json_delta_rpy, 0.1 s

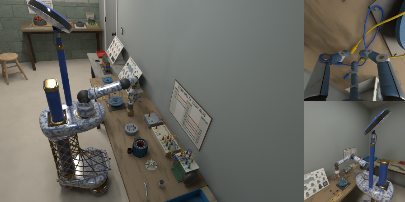R 563 210 50, 0 0 -100, -39 92 0, 30, tips 0 -23 147, 20 12 146, -20 11 147. Base. Camera -66 -1369 1302, 38 71 -59, 91 -40 11

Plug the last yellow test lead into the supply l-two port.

{"arm": {"position": {"x": -0.5, "y": 0.7, "z": -10.8}}}
